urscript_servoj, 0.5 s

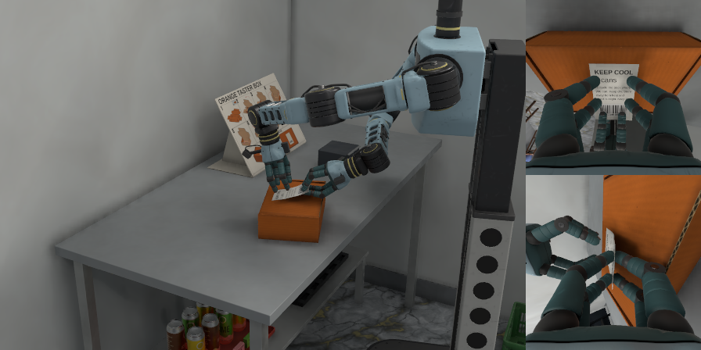R joints 33 21 -96 107 -31 -86 -90, 411 3 114, 88 6 -47, -47 -12 -88, 0, tips 19 -4 131, 19 7 130, -19 4 131, -19 -7 131. L joints 76 1 -101 49 -82 82 -39, 486 7 122, -26 -1 -97, 6 -100 -1, 34, tips 19 25 131, 19 -25 131, -19 -25 131, -19 25 131. Torso joints 794. Base. Camera 127 1829 922, 21 -90 -38, -98 -22 0
servoj([0.5761, 0.3722, -1.6705, 1.8670, -0.5431, -1.4933, -1.5753]) # right
rq_move(255) # right
set_thumb([0.019, -0.004, 0.131]) # right
set_index([0.019, 0.007, 0.130]) # right
set_middle([-0.019, 0.004, 0.131]) # right
set_ring([-0.019, -0.007, 0.131]) # right
servoj([1.3235, 0.0177, -1.7617, 0.8609, -1.4287, 1.4291, -0.6764]) # left
rq_move(177) # left
set_thumb([0.019, 0.025, 0.131]) # left
set_index([0.019, -0.025, 0.131]) # left
set_middle([-0.019, -0.025, 0.131]) # left
set_ring([-0.019, 0.025, 0.131]) # left
set_torso([0.794])
set_base([0.000, 0.000, 0.0000])

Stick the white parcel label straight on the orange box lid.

servoj([0.5769, 0.3722, -1.6693, 1.8613, -0.5401, -1.4872, -1.5738]) # right
set_thumb([0.018, 0.008, 0.126]) # right
set_index([0.019, -0.011, 0.121]) # right
set_middle([-0.019, -0.014, 0.122]) # right
set_ring([-0.019, 0.012, 0.120]) # right
servoj([1.3049, 0.0664, -1.8094, 0.9866, -1.5133, 1.3048, -0.5843]) # left
rq_move(175) # left
set_index([0.019, -0.026, 0.131]) # left
set_base([0.000, 0.000, 0.0003])
